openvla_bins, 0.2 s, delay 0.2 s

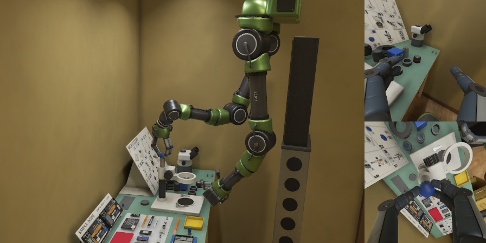R -99 160 1682, 4 98 21, 85 8 -52, 18, tips 0 -17 143, 12 19 146, -12 18 146. L 160 303 1761, -21 -6 98, 97 -14 20, 102, tips 0 60 145, 12 -59 147, -12 -59 146. Base. Camera 1591, 3 -97 -23

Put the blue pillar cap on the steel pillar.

128 127 128 128 128 128 6 128 128 128 128 128 128 128 128 128 128 128 128 128 128 128 206 128 128 128 128 128 128 128 128 128 128 128 128
